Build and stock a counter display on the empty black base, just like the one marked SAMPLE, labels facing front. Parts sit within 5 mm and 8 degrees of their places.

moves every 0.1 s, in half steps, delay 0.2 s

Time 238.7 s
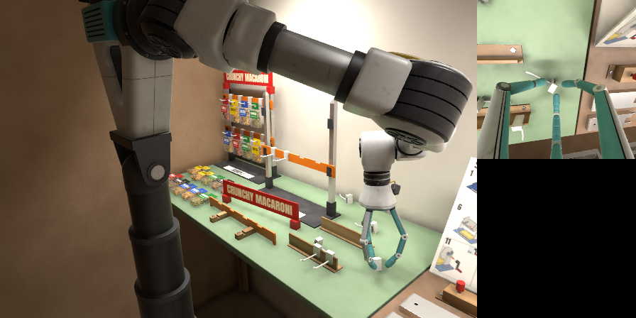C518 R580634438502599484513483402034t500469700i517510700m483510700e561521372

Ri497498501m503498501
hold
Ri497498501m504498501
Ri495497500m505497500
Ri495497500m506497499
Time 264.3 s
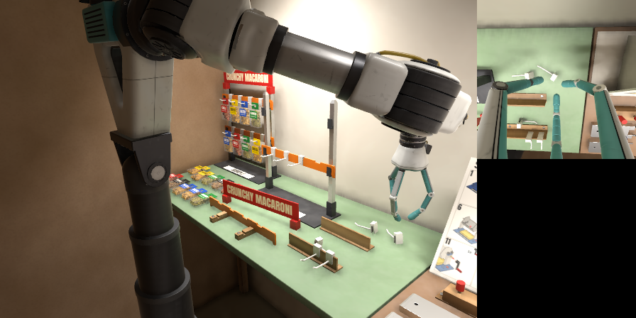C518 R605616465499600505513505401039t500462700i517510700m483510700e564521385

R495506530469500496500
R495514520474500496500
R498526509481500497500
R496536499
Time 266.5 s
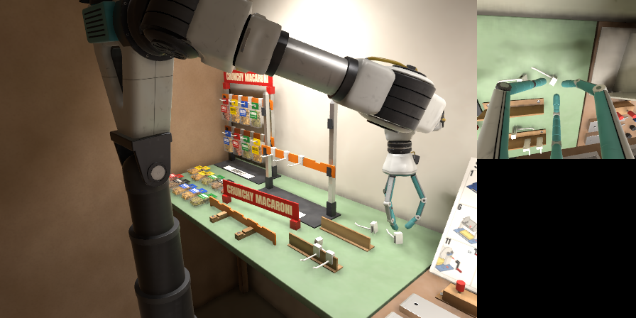C518 R604625467502599484513484402034t500468700i517510700m483510700e565525402

R500538494
R498534493
R498528496
R497518497
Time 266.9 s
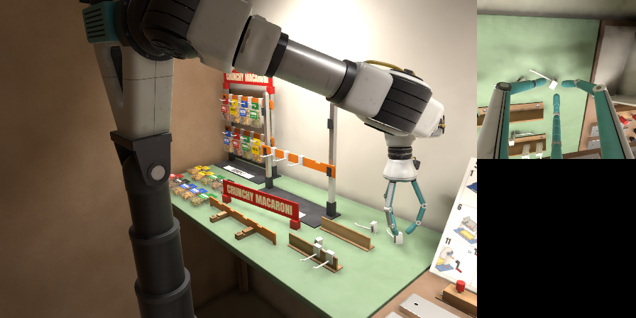C518 R605630467502599484512484402034t500468700i517510700m483510700e564527404

hold
hold
hold
hold
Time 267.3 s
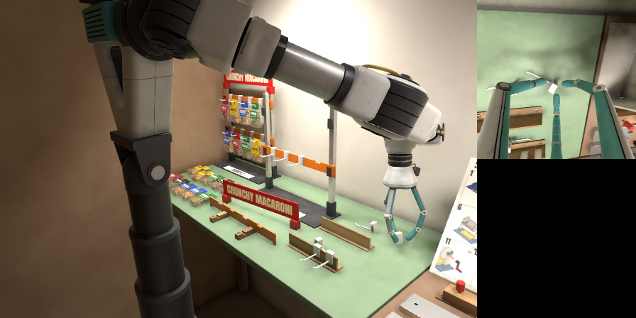C518 R605634466502599484512484402034t500468700i517510700m483510700e564528404

Ri497498501m503498501
hold
Ri496498501m503498501
Ri495497500m505497500
Ri495497500m505497500
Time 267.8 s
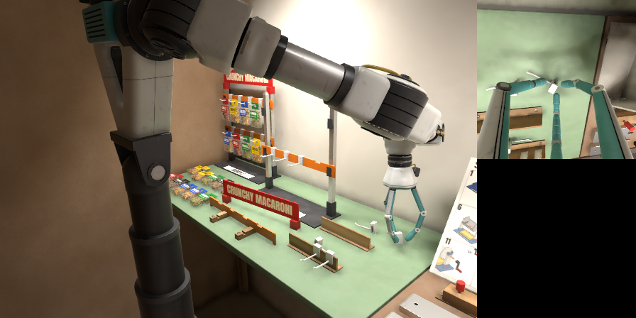C518 R605634466502599484512484402031t500468700i515508700m485509700e564528404

Ri494497499m506497499
Ri495497499m505497499
hold
hold
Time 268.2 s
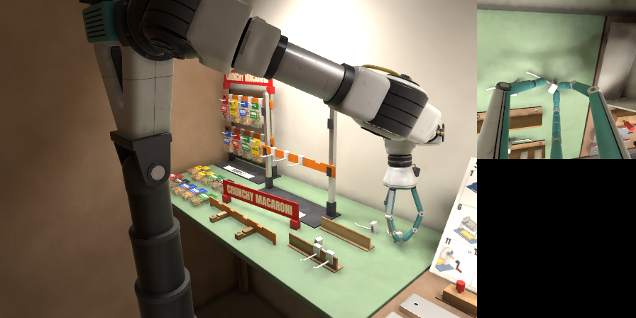C518 R605634466502599484512484402022t500468700i509505700m491505700e564528404

hold
Rt500504501
hold
Rt500504501
Rt500506500
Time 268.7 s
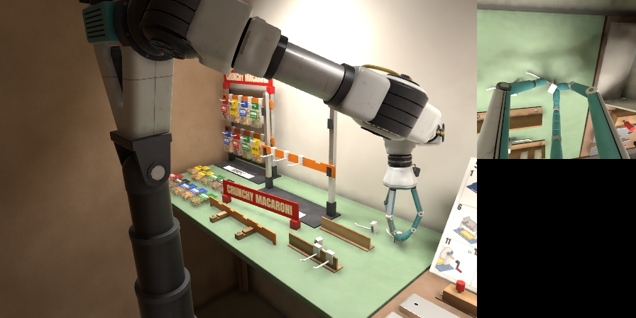C518 R605634466502599484512484402017t500470700i506503700m494503700e564528404

Rt500506500
Rt500507500
Rt500507499
Rt500507499
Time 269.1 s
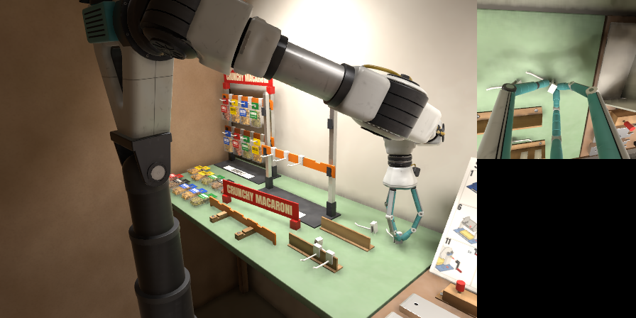C518 R605634466502599484512484402012t500477701i506503700m494503700e564528404

Rt500509497
Rt500509497i499499499m501498499
Rt500509497i499497498m502496498
Ri499495498m502494498
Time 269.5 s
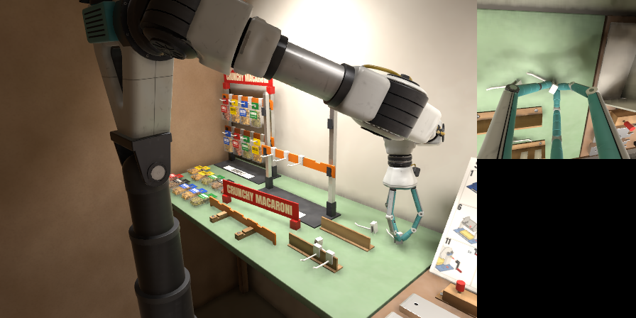C518 R605634466502599484512484402009t500483700i506505700m494505700e564528404

Rt500507499i499493498m502492498
Rt500506499i498491499m503491498
R497494500
R497476500
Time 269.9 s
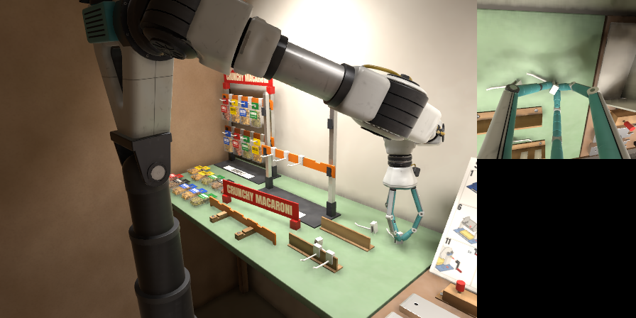C518 R605634466502599484512484402008t500484700i506505699m494505699e564528404

R497458500
R497450497499502499500
R495452490
R493458472496500502500
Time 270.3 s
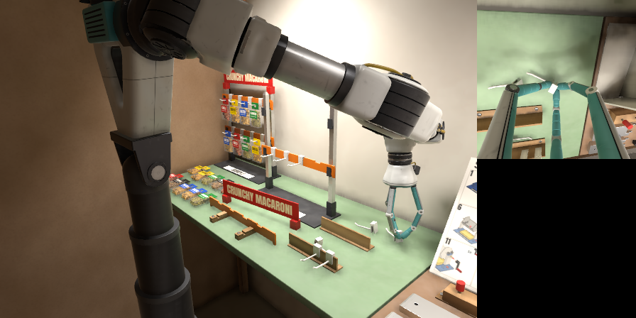C518 R605632466502599484512484402008t500482701i506503700m494503699e564527403

R489464458495498503500
R489468452493498502500
R490478457493500502500
R493496469
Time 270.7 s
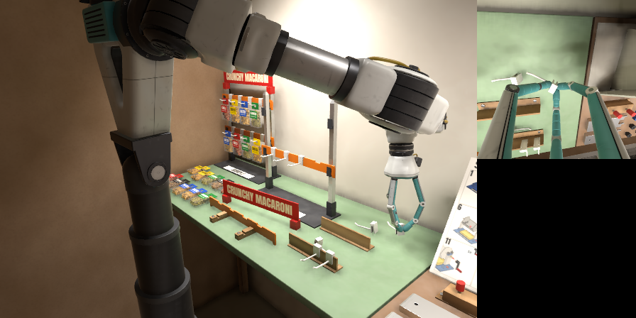C518 R605625463502599483512483402008t500482701i506502700m494503699e565524399

R495516482
R497532492
R497536497
R496528499
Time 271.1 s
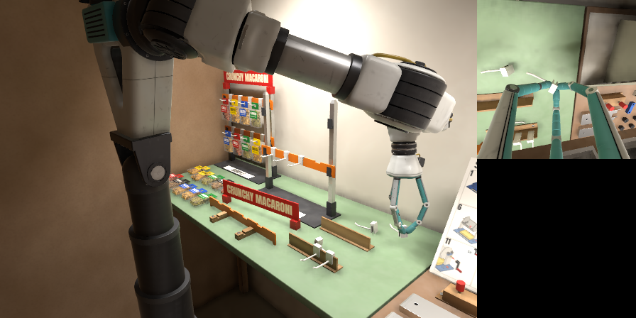C518 R604624457501598480512480403008t500482701i506502700m494503699e565523395

hold
hold
hold
hold
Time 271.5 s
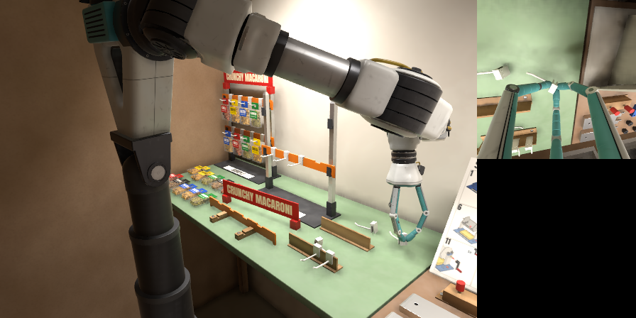C518 R604629456501598480512480403008t500482701i506502700m494503699e565525397

R496502499504500498500
R496508496508500497500
R495514493512500495500
R495516493512500495500
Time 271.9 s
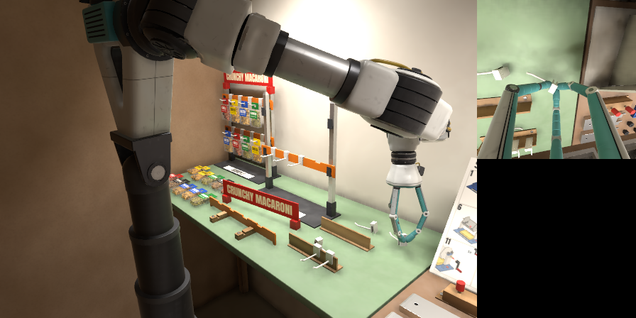C518 R604630456501598481512481403008t500482701i506502700m494503699e565525396

R495518493
R497518497
hold
R497506500501500499500
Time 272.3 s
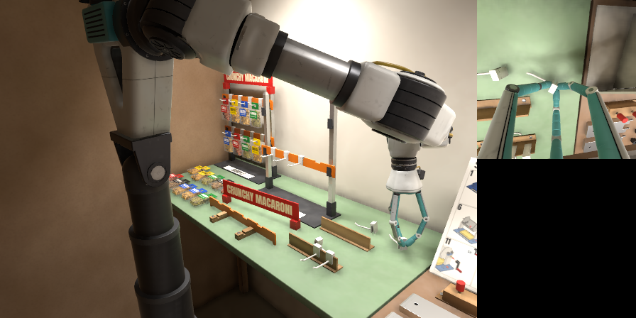C518 R603633456503599486512486402008t500482701i506502700m494503699e564526392

hold
hold
hold
Rt500496499i503502499m497502499
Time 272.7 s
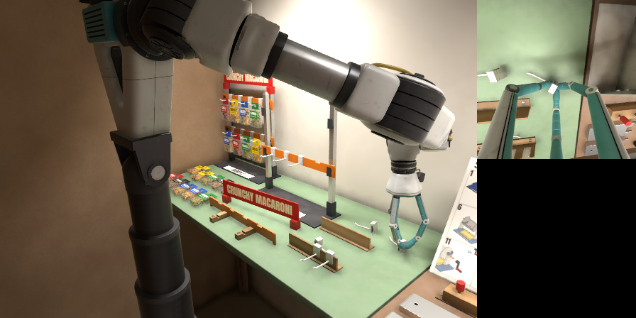C518 R604634456504599487511487402008t500482701i506502700m494503699e563527391

Rt500497499
Rt500497499i503502499m497502499
Rt500495500i505503500m496502500
Rt500495500i505503501m495503501
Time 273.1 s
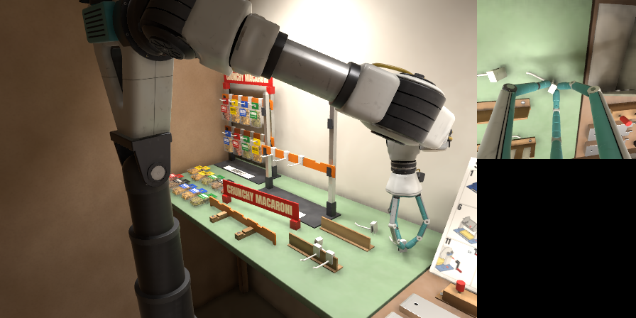C518 R604634456504599487511487402014t500479700i508504699m492504698e563527391

Rt500495500i505504501m494504501
Rt500495500i505504501m494504501
Rt500495500
Rt500497500
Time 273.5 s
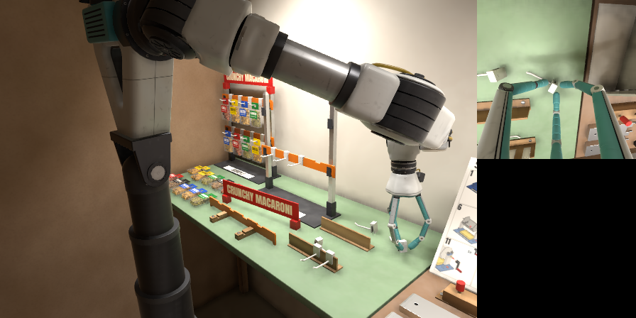C518 R604634456504599487511487402027t500472700i514508699m486508699e563527391

hold
hold
R497476500
R496452499
R497426500
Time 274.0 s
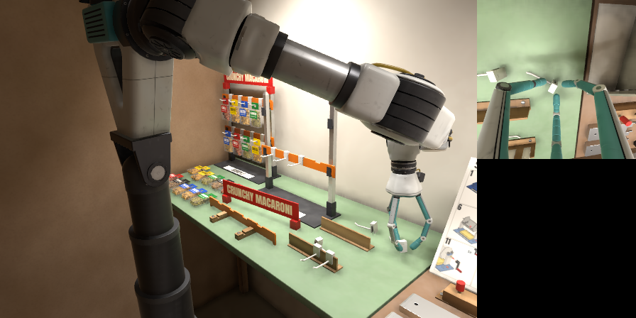C518 R604634456504599487511487402034t500468700i517510700m483510699e563527391

R496416499
R497422503500500503500
R499440504499502504500
R506462508495502512500
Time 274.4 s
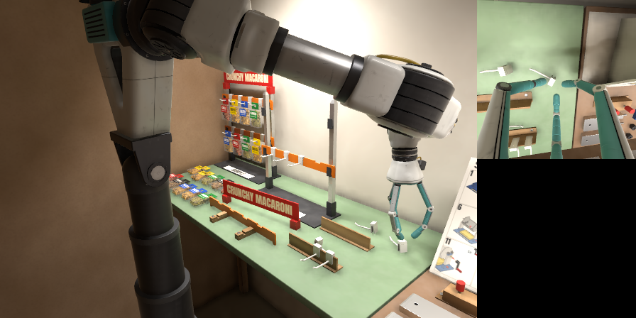C518 R604624456504599487511487402034t500468700i517510700m483510699e565523388

R512478513494500519500
R514490518493500523500
R514496515493500520500
R506510508494500516500
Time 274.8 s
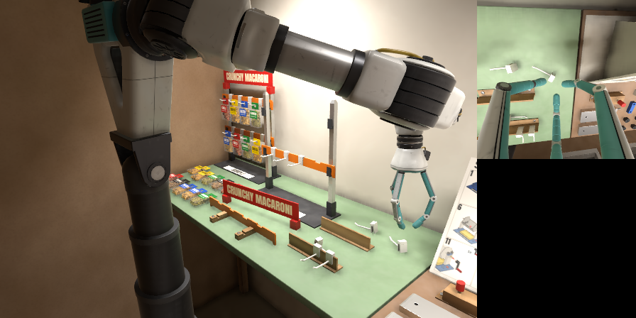C518 R604618457498599485512486402034t500468700i517510700m483510699e566521390

R497526500
R494536495
R493538493
R494526495
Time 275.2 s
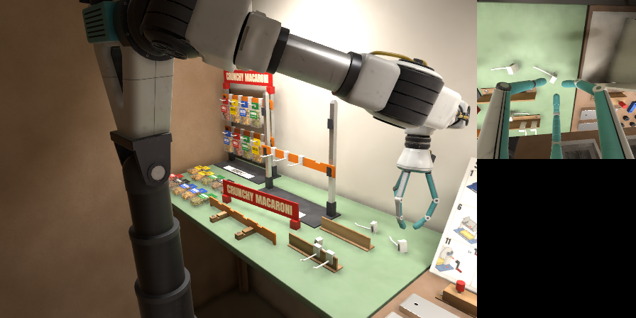C518 R605620458489598482513484402034t500468700i517510700m483510699e566522399

R494514497
hold
hold
hold
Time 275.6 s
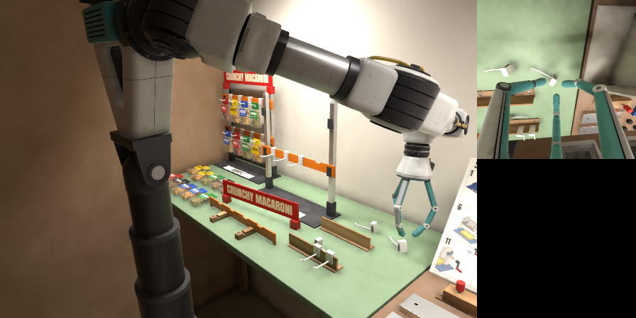C518 R605625457489598482513484402034t500468700i517510700m483510699e565524400

hold
R496510499
R496524496501502501500
R494536495
R493538493
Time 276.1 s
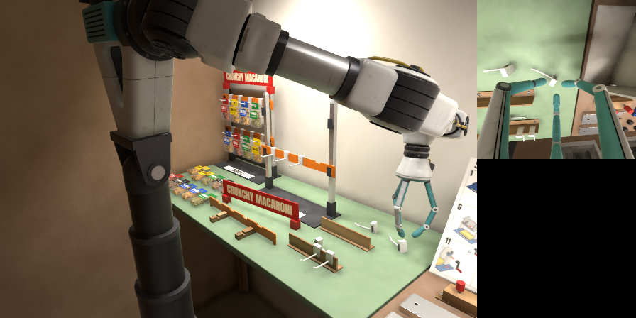C518 R605626457489598482513484402034t500468700i517510700m483510699e565524399

R491534495500500500500
R493528496
R494518497
hold
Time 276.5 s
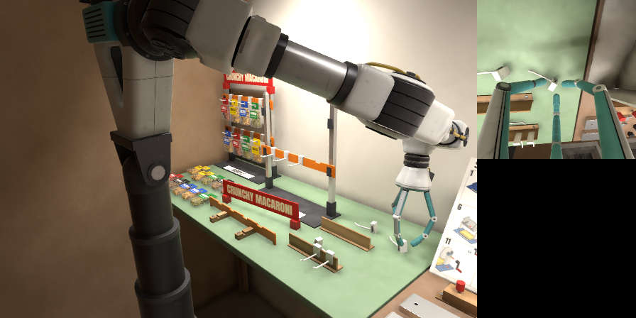C518 R604632456488598483512484402034t500468700i517510700m483510699e564527401

hold
hold
hold
Ri497498501m503498501
hold
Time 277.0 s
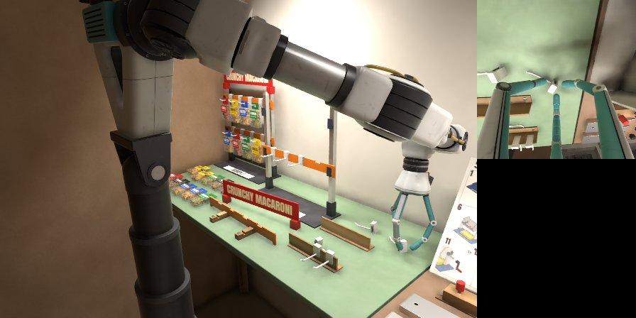C518 R604634456488598483513484402034t500468700i517510700m483510699e564528401

Ri496498501m503498501
Ri495497500m504498500
Ri494497499m505497500
Ri494496499m505497500
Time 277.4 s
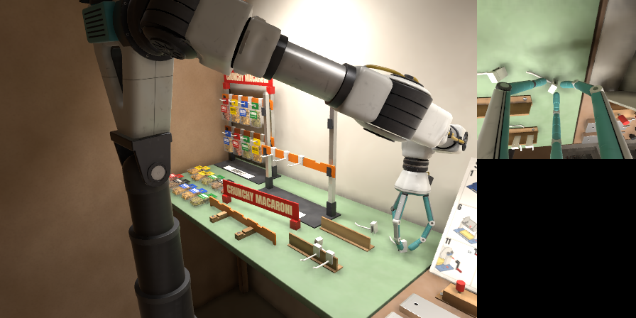C518 R604634456488598483513484402029t500468700i513508701m486508701e564528401

Ri495497499m506497499
Rm504498499
hold
hold
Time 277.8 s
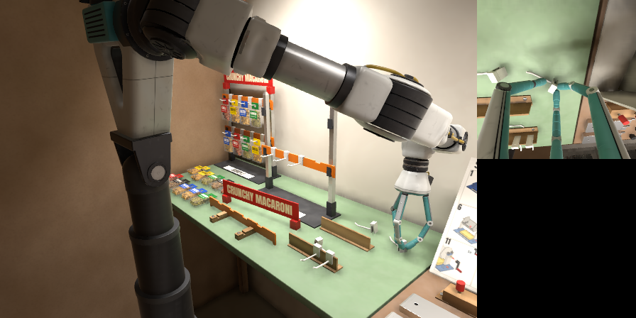C518 R604634456488598483513484402018t500468700i506503700m493504700e564528401

Rt500504501
hold
Rt500505501
Rt500506500
Rt500506500
Rt500507499
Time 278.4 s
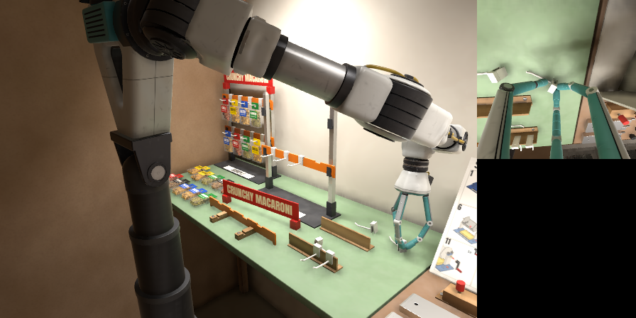C518 R604634456488598483513484402015t500473701i506503700m494504700e564528401

Rt500507499
Rt500507499
Rt500507499
Rt500508498i499498499m501497499
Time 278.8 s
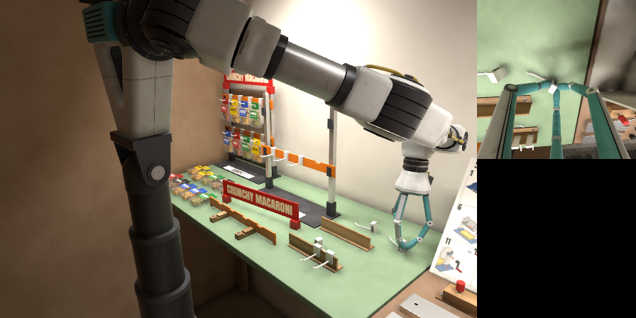C518 R604634456488598483513484402010t500481700i506504700m494504700e564528401

Rt500509497i499496498m502495498
Rt500509497i499495498m502493498
Ri499493498m503492498
Ri499492499m503491498
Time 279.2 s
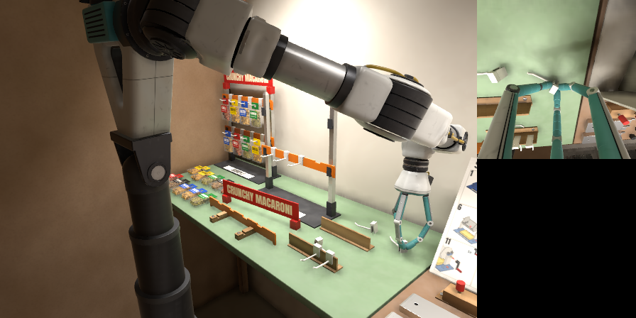C518 R604634456488598483513484402008t500484700i506505699m494505700e564528401

R497494500
R494476500
R492454500500498500500
R480438501500490500500
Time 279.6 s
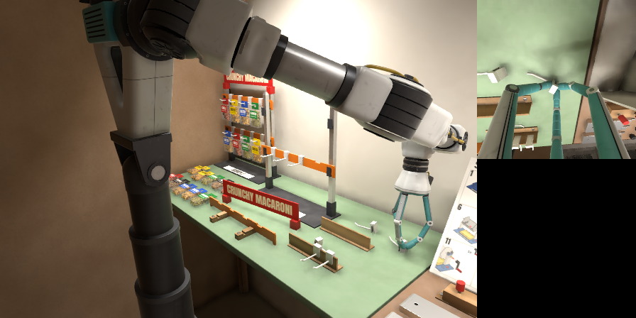C518 R604634456488598483513484402008t500483700i506503700m495504700e564528401

R466432502501480501500
R441428503503466503500
R418422505504454504500
R393410506504440504500
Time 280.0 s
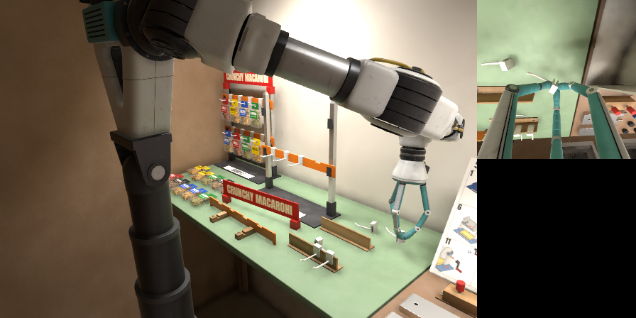C518 R601625456489598483519485403008t500483700i506503700m495504700e565525397

R376400507506430505500
R365394510505422507500
R361392515506418508500
R361396526505418507500
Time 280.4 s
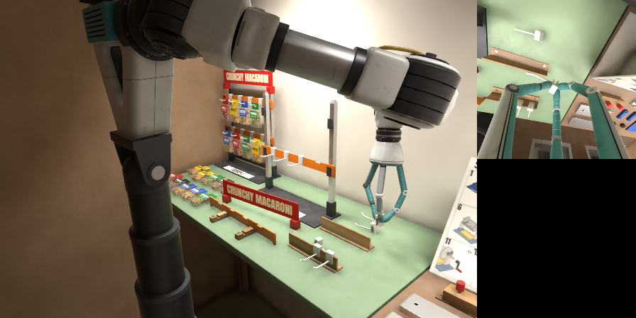C518 R585612457493598483549488414008t500483700i506503700m495504700e566519388

R368402540503418508500
R379412558502422507500
R390422576502424507500
R402434595502428507500
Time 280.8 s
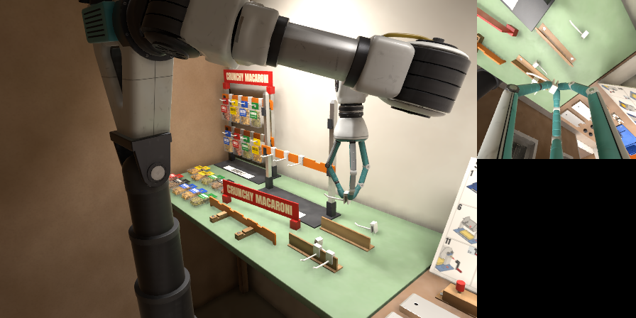C518 R565596462498599484582492443008t500483700i506503700m495504700e567514384

R413444613500430506500
R424456630500432506500
R433466647502436504500
R441474659500440503500
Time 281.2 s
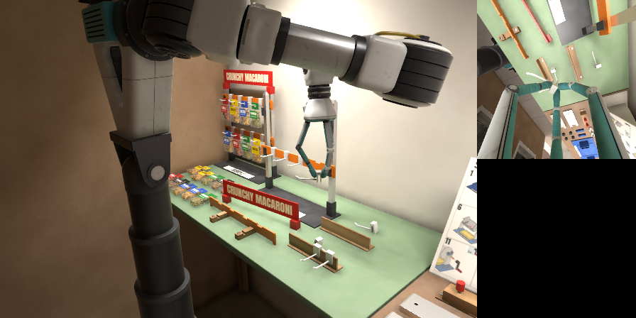C518 R550586476501599485598495479008t500483700i506503700m495504700e569514399

R447480664500442503500
R451482666500444503500
R455484658501446501500
R463486641501450501500
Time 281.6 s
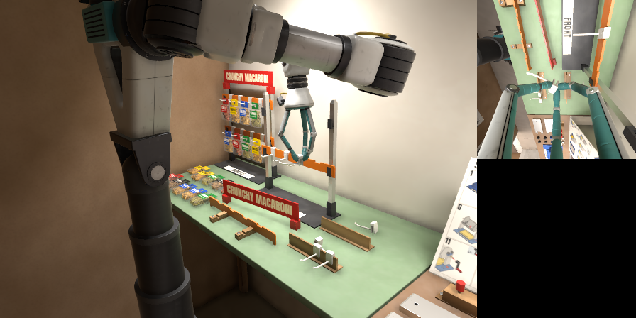C518 R541582501504599485599498512008t500483700i506503700m495504700e567513425

R473488618501456501500
R489490587501464501500
R505490558503470500500
R526492528501476499500
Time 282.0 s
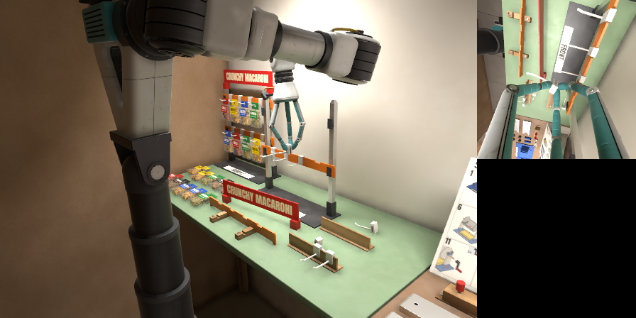C518 R536580523506599486592500538008t500483700i506503700m495504700e560510447

R544494505501478499500
R565494481500480500500
R580494461500482500500
R581498454500486500500
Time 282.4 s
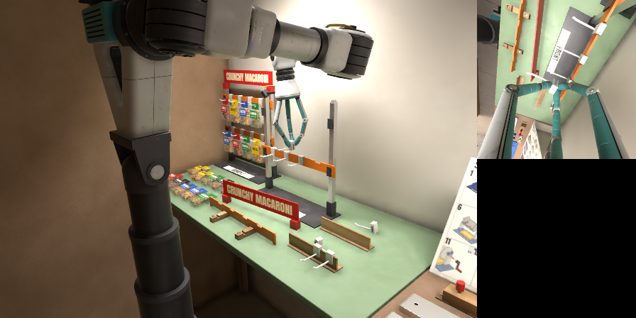C518 R541579528508599487586499551008t500483700i506503700m495504700e558507452

R574504456500488500500
R559514467
R546526482499494499500
R531532493
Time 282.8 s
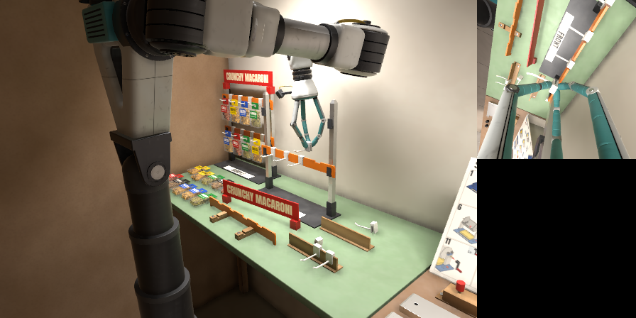C518 R554580522509599488582500557008t500483700i506503700m495504700e563506443

R518532500
R509522502
hold
hold
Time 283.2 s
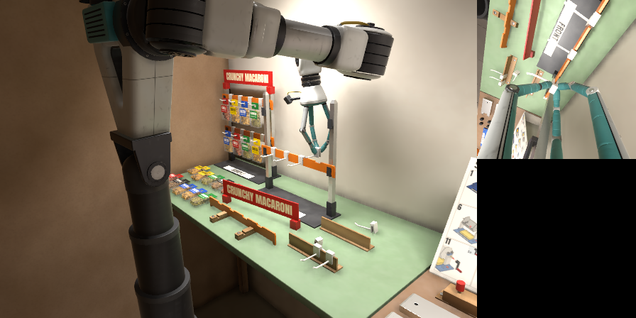C518 R559585520509599488581500559008t500483700i506503700m495504700e563507441

hold
hold
R499506501501502501500
R497516503503504503500
R497522503
